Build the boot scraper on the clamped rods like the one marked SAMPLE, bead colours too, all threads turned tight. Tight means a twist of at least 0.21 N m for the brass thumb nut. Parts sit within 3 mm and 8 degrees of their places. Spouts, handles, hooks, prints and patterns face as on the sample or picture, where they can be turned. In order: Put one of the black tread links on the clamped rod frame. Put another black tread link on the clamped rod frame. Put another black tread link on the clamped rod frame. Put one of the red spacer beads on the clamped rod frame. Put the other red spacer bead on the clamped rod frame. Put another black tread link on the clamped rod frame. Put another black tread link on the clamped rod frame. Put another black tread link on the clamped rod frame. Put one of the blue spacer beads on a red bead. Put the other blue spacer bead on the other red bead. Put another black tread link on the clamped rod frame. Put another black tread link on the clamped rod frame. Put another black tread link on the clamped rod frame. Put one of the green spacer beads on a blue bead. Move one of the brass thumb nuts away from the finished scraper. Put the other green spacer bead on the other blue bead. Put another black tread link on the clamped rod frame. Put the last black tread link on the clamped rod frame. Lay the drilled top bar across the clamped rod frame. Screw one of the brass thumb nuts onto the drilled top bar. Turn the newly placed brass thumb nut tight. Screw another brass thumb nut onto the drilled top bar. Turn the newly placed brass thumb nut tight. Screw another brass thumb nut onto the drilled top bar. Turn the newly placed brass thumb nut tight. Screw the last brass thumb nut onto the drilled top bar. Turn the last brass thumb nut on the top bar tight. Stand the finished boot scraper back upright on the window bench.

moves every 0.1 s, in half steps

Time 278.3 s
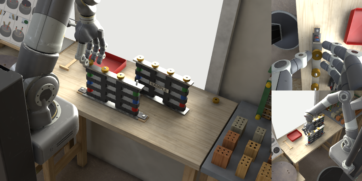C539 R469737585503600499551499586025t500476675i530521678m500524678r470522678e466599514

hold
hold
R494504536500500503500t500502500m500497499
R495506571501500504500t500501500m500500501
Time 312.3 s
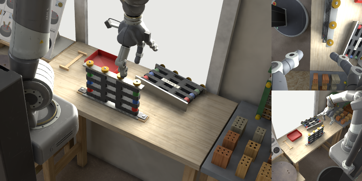C539 R508711543501600501550499587070t500452676i530625657m500545678r470625657e447588485

R473472453
R486486473
hold
hold
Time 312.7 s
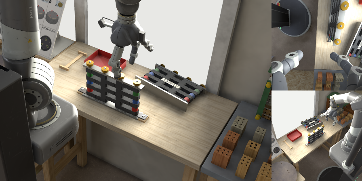C539 R504707536501600500550499587070t500452676i530625657m500545678r470625657e436588484

hold
hold
hold
hold
R500500497
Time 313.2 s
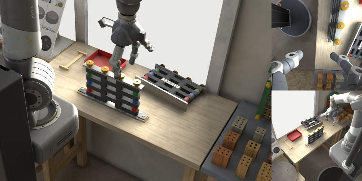C539 R504707536500600500550500587070t500452676i530625657m500545678r470625657e437588484

hold
hold
hold
R517514523501492502500t500504500m500496500
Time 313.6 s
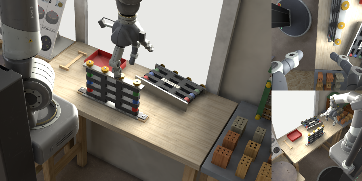C539 R504707536500600500550500587070t500452676i530625657m500545678r470625657e437588484

R533530545501480502500t500512500m500488500
R546546560501468504500t500512500m500488500
R550554565502460506500t500502500m500498500
R550558568504452505500t500509498i500497503m500487497r500497502e620534536
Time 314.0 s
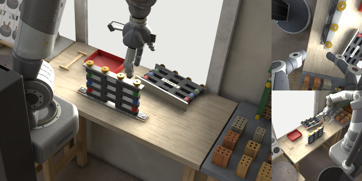C539 R513716548496600500530501596051t500461676i530625657m500536678r470625657e462591487

R552558571504444505500t500502500i500500501m500499500r500500499e612544545
R553558573502438506500t500510498i500497503m500486497r500497502
R555560571500436507500t500502500i500501499m500502501r500502498
R555562571500436507500t500506499i500499501m500491498r500499501
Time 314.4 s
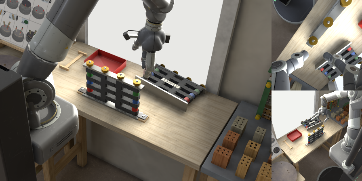C539 R525729564491600498484501599036t500467675i530622660m500527676r470622658e488603498

R554562574499436506500t500499501i500504496m500505502r500502499
R554562577499436506500i500503497r500502499
R554562577498440504500i500503497
R552560571498450501500i500504496
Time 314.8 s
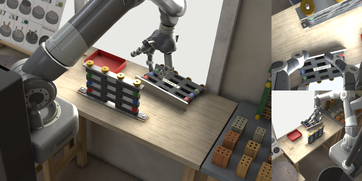C539 R537743580488599490440500580040t500467676i530622660m500531678r470625657e506623512

R546556563498458501500t500499500i500504496
R535550548498470501500m500501500
R525544534500484500500i500504496
R514528519502492499500i500503497
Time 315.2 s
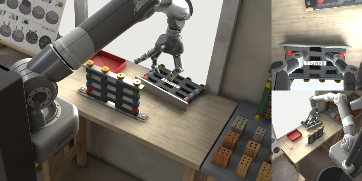C539 R545755591488598486423500563042t500466676i530622660m500532678r470625657e512640524

hold
hold
hold
R500504500i500503497
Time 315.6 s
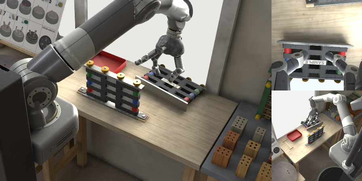C539 R546756592489598486422500562043t500466676i530621660m500532678r470625657e512641525

R503522498
R505542496500502500500
R503548498i500503497
R502544499
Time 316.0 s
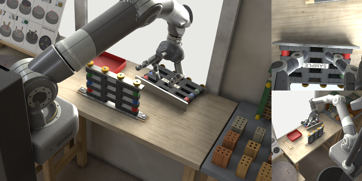C539 R546764592489598486422500563043t500466676i530620661m500532678r470625657e514646526

R500532500i500503497
R500520500i500503497
R495510496i500503497
R492502493i500503497
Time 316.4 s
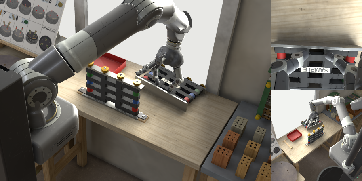C539 R546769592489598486422500563042t500466676i530618663m500532678r470625657e514648527

R492502489500498500500i500503497
R492504486
R491504484500496500500i500505496e505492486
R487504479498494501500i500506495e505492484
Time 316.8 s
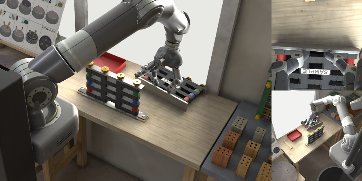C539 R545769590490599487421500561042t500466676i530616664m500532678r470625657e515646525

R484504472498494501500i500505496
R480504465498494501500t500499501i500505496
R478504464497492502500i500505496
R476504463495490504500i500505496
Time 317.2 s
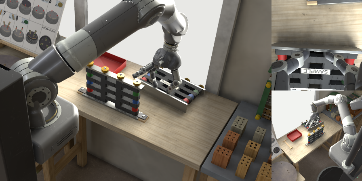C539 R544768587491599488419500559043t500466676i530622660m500533678r470625657e515643522

R477506465497490502500
R478506467t500499500m500500501
R483506470495496504500i500502498
hold
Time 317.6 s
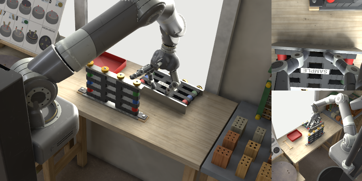C539 R542768584491599488417499556042t500466676i530623659m500531677r470625657e515641520

hold
hold
Rm500501502
hold
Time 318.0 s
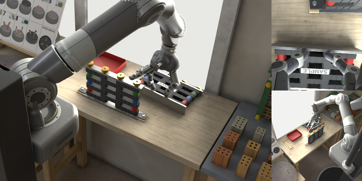C539 R542768583491599487417499556042t500465676i530623659m500531678r470625657e515641520

Rm500502502
R493508490
hold
hold
R492508489497496500500t500501499m500504501
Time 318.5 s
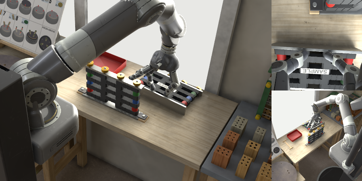C539 R541768583490599487417499555042t500465676i530623659m500530678r470625657e515641520

R489508485497494500500
R487508482m500505502
R486508481497496500500
hold
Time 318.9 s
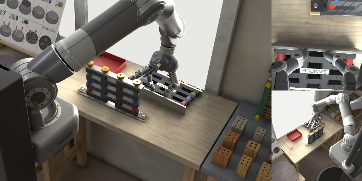C539 R541768582491599487415500553041t500466675i530623659m500530678r470625657e514639519

R491508487m500506502
R499504498496500501500m500507502
R505496514497502500500
R511480532503502498500t500500501m500507502
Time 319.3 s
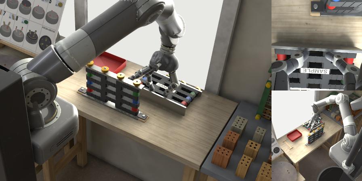C539 R541768582491599486416500554045t500466675i530623659m500535679r470625657e514640520

R515464548508500494500m500500499
R521462566518500487500m500497499
R526466583526500481500m500496499
R528472589533498478500
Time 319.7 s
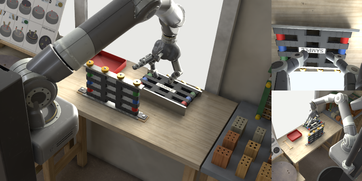C539 R546760597500600498416500555045t500466676i530623659m500534679r470625657e512638522

R529482590537498476500
R528502579532500479500
R523522565525500484500
R515536541519500489500
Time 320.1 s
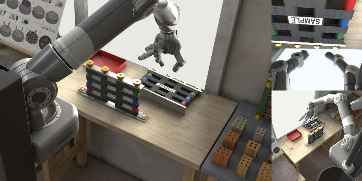C539 R552760615514597521416501555043t500466676i530623659m500533679r470625657e511639524

R506540518512500493500
R502526503
hold
hold
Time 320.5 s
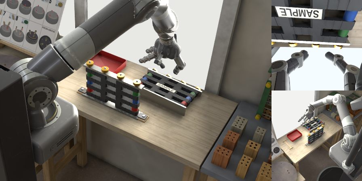C539 R553766618517595526416500555043t500466676i530623659m500533679r470625657e511641526

hold
R506510501488496507500
R510522503475492516500
R508528507470494520500
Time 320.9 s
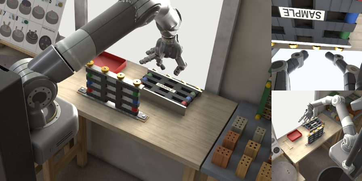C539 R554768617511598517415500552043t500466676i530623659m500533679r470625657e513648529

R504528505473498517500
R498526504483500510500
R498528501
R502526499
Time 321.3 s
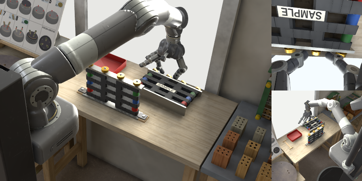C539 R554774618502600504414500551043t500466676i530623659m500533679r470625657e512661537

R500518497
R498512497
R496506495
hold
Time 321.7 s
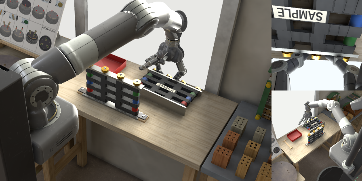C539 R554777618502600504414500551043t500466676i530623659m500533679r470625657e513662537

hold
Rt500505500i500502498m500495500
Rt500508500m500492500
Rt500507498i500500499m500489497r500498501
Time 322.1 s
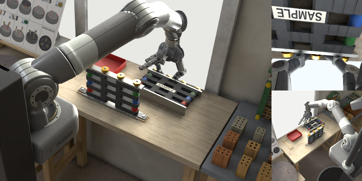C539 R553777618502600504414500552036t500471676i530622659m500530679r470625657e513661537

Rt500514495i500498502m500476492r500495504
Rt500522492i500495504m500466486r500493506
Rt500522492i500493505m500469487r500492506
Rt500522492i500493505m500470487r500492506
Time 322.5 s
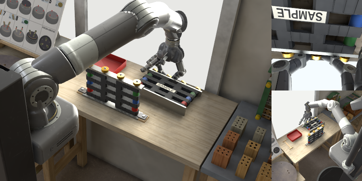C539 R554777618502600504414500552024t500474675i530612668m500521676r470616664e513662537

Rt500522492i500495503r500492506
Ri500499500r500492505
Ri500501499m500469487r500492505
Rr500492505
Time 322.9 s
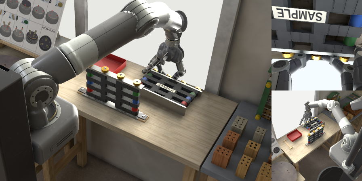C539 R554777618502600504414500552023t500474675i530606671m500521676r470607670e513662537

Rr500492505
Rm500470486r500492505
R498498497i500502499m500471487r500494503
R498494497
